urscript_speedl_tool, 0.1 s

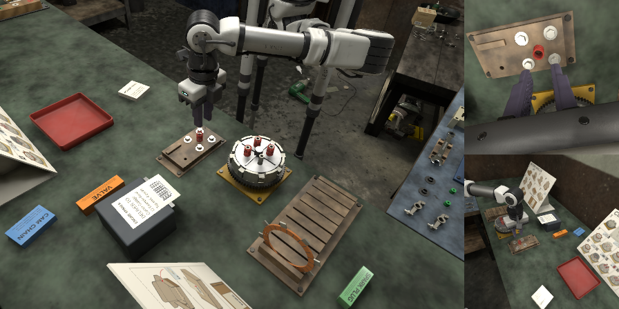R -37 509 576, 0 100 0, 63 0 78, 24. Base. Camera 610, 5 74 67, 100 -7 0

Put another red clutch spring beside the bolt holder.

speedl(in_tool([-0.179, 0.048, -0.088, 0.00, 0.00, 0.00]), a=5)
rq_move(199)
set_base([0.000, 0.000, 0.00])
